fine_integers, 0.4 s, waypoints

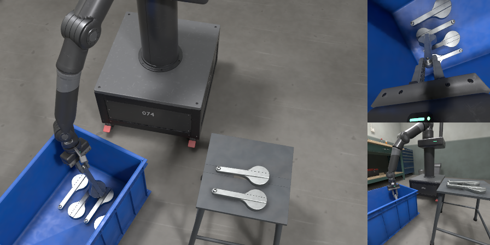R 561 -183 196, 12 20 -97, 90 -43 2, 20. Camera 1354 393 1787, -56 -12 -82, -21 98 0
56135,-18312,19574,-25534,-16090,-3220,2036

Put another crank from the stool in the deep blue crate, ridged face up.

56133,-18314,19644,-25519,-16082,-3255,4836
